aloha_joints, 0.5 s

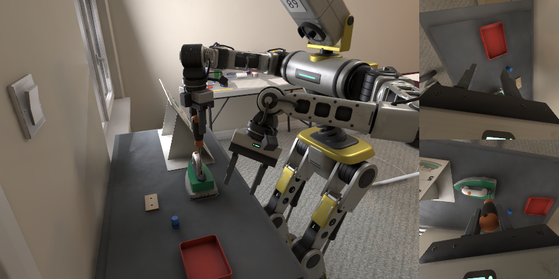R joints 100 4 -85 59 -84 101 -134, 515 3 251, -1 0 -100, -18 98 0, 33. L joints 93 55 -88 109 73 -80 -71, 507 240 191, 41 2 -91, 74 -59 32, 54. Torso joints 399. Base. Camera 783 717 574, -35 -83 -43, -91 41 -4
[1.625, 0.968, -1.542, 1.898, 1.274, -1.393, -1.248, 0.49, 1.745, 0.065, -1.476, 1.034, -1.468, 1.755, -2.336, 0.30, 0.399, 0.000, 0.000, 0.000]

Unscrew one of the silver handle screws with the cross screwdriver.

[1.621, 0.969, -1.545, 1.900, 1.269, -1.389, -1.246, 0.49, 1.768, 0.064, -1.524, 1.038, -1.427, 1.722, -1.257, 0.00, 0.401, 0.000, 0.000, 0.000]
